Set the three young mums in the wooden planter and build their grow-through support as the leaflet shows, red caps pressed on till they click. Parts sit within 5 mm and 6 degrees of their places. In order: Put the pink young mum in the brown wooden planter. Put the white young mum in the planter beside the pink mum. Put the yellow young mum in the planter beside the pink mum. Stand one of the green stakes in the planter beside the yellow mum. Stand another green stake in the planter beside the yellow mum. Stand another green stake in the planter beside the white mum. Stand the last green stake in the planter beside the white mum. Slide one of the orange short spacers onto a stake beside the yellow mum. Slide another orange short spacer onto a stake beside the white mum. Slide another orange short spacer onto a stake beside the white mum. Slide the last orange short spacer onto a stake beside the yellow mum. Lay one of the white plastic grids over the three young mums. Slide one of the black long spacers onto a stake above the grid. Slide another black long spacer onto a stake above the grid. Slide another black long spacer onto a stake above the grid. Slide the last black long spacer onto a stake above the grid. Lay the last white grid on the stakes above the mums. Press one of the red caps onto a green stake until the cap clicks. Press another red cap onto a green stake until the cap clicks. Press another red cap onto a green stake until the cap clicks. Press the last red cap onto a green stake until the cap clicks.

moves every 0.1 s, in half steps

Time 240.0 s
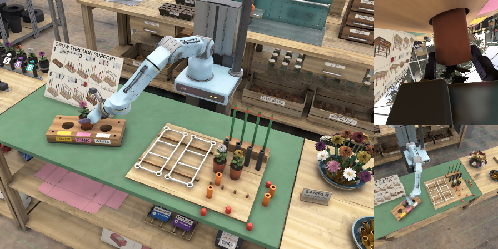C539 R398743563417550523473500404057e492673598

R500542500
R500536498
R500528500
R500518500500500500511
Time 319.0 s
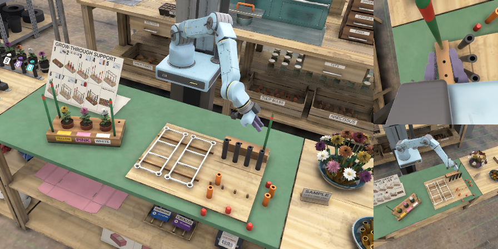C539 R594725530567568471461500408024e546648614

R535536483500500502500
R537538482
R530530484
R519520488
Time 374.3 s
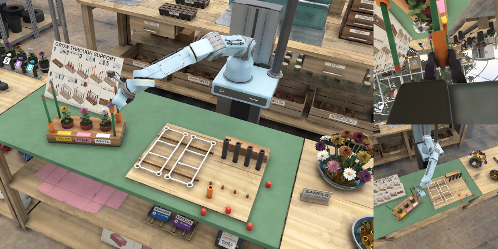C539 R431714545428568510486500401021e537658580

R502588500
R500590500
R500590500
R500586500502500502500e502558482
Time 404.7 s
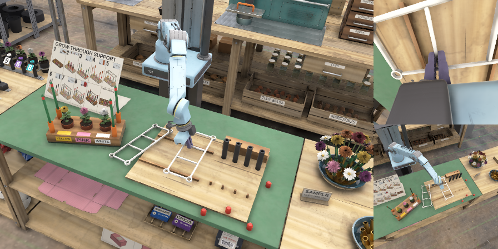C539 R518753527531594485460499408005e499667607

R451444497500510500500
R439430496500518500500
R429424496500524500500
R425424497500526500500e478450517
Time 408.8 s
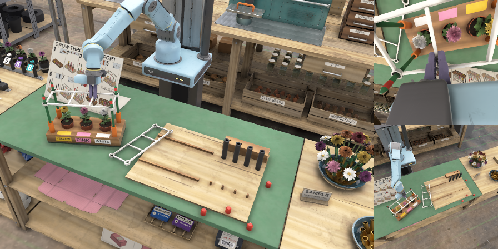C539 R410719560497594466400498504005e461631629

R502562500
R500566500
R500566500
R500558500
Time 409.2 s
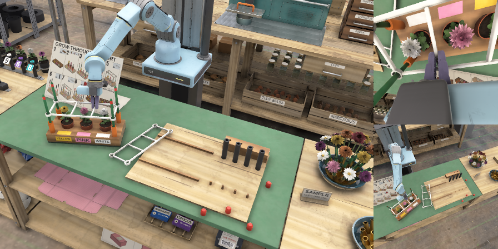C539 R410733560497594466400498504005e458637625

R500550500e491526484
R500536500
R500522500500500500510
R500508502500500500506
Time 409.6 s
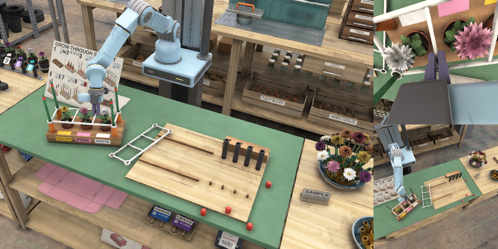C539 R410741560497594466400499504007e456641623

hold
R500500500
hold
hold
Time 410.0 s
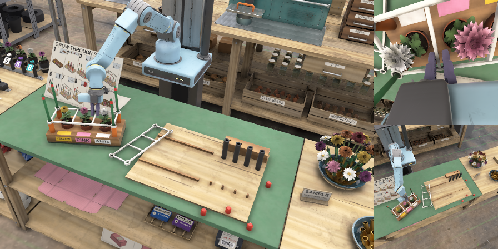C539 R410741560497594466400499504012e456642623

hold
hold
R503488505
R506474510
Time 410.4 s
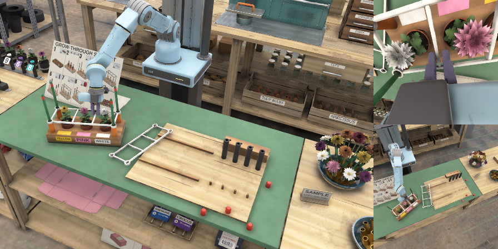C539 R410740561497594466400499504012e456641623

R508448520
R511430531500500502526
R531424546
R553430553
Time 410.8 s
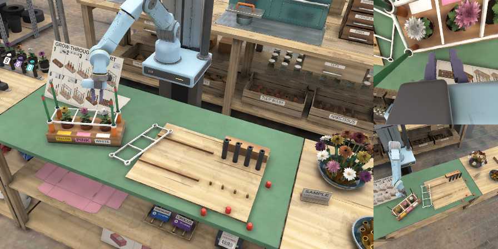C539 R415725568496594466400498504031e461629631

R572444551
R589458543500500498500
R602474528e568456536
R608484512e572470525
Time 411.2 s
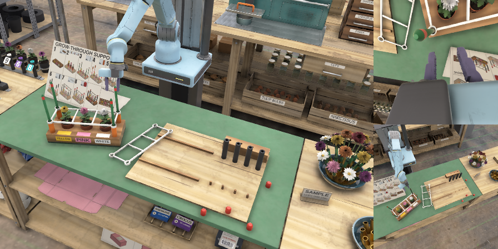C539 R435717576497594465400498504038e474616641

R611494499500494500500
R611498489498488500500
R609502480496480499500
R611506474496472499500
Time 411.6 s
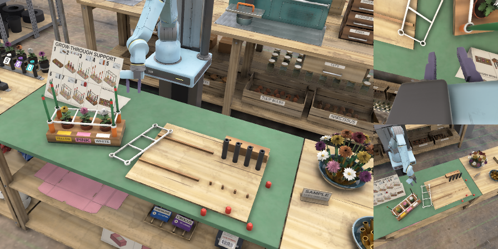C539 R459717573501593463400498493038e485613645

R608508469496468499500
R606510467496466499500
R607510463497466497500e528514484
R605510462497468497500
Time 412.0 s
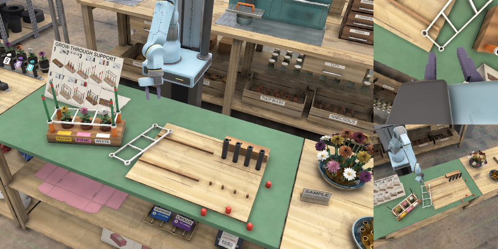C539 R483719565511592463405499468038e491614642

R605512461495468497500
R604514460495468497500
R602516458495470497500
R602514456493470494500
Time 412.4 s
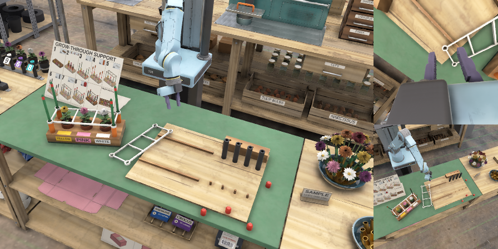C539 R506722556522590463415499447038e496620636

R602514456491470494500
R601516453492470492500e519540461
R601518451492468492500
R599520451492470490500
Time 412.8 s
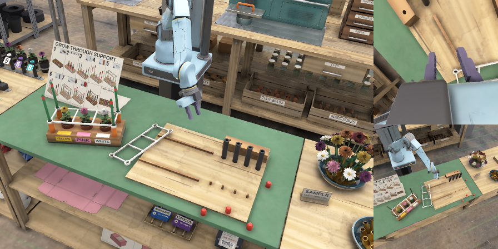C539 R528726546536587465430500428038e500629628

R596520450492470490500
R594522448492470490500
R584526445494474492500
R570528446497482495500
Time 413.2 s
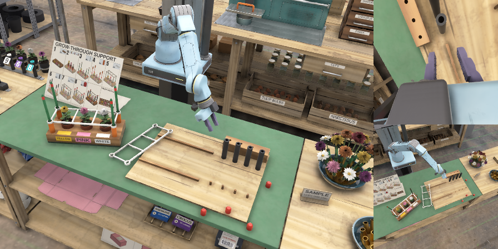C539 R547731534548583470447500415038e504643618

R551522458499490496500
R529516474498496498500
R511508486
R503502495
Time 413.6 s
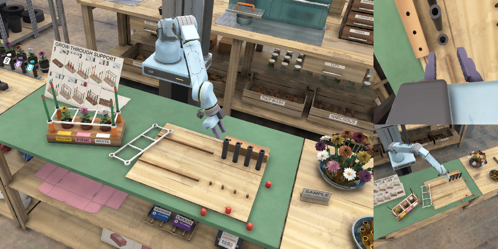C539 R553734529550582471449500414038e508653614

hold
R498500500
hold
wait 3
R505506497
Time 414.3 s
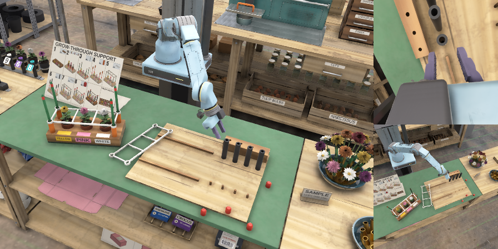C539 R553734529549582471449500414038e508653613

R510516494
R517530489500500502500
R522538485
R524538483
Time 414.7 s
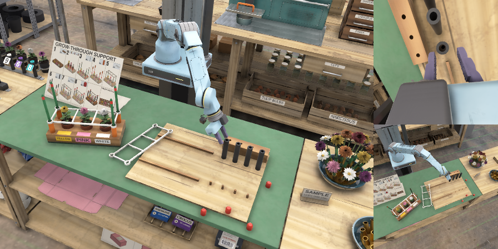C539 R557741527549582471449499414038e511659611

R520534486
R511522488
R506514491
hold
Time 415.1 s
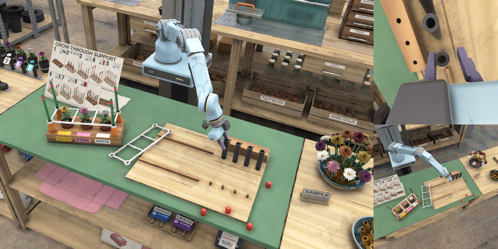C539 R559745524549582471449499414038e513666610

R500502500
R498500500500500500462
hold
R500500500
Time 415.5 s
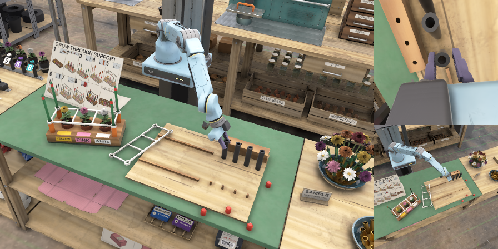C539 R559745524549582471449499414024e513667609

hold
hold
hold
hold
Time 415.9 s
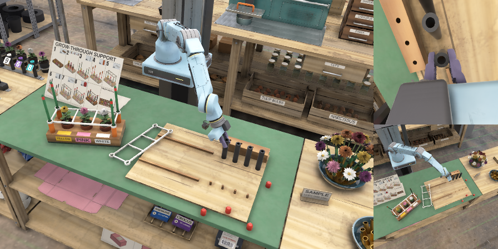C539 R559745524549582471449499414021e513667609

R500494500e509496504
R500486500e509492504
R502472500
R498464498
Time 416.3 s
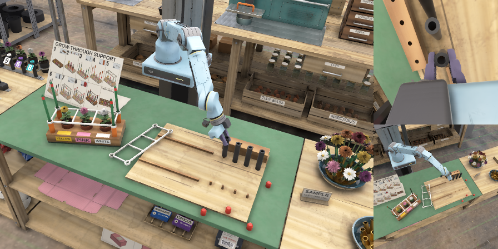C539 R559741524549582471449499414021e515665610

R498460500
R500462500
R500472500
R500482500
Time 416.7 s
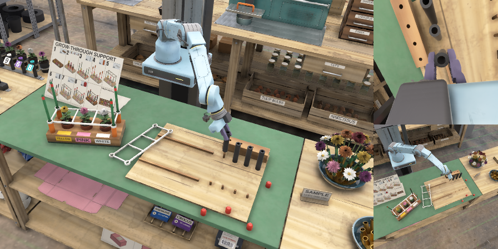C539 R559734524549582471449499414021e514661612

R500492500
hold
hold
hold
R489494502
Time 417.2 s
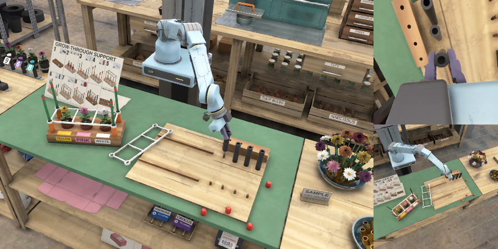C539 R559733524549582471449499414021e514660612

R474488506
R452476512
R432468517
R415460520500504500500
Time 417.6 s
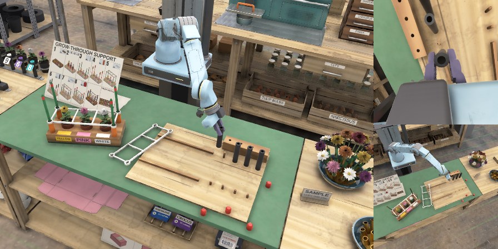C539 R550729526549582470449499414021e508652614

R407456522500510500500
R403454521502520500500
R401454520502528500500
R401456520502532500500e472438541
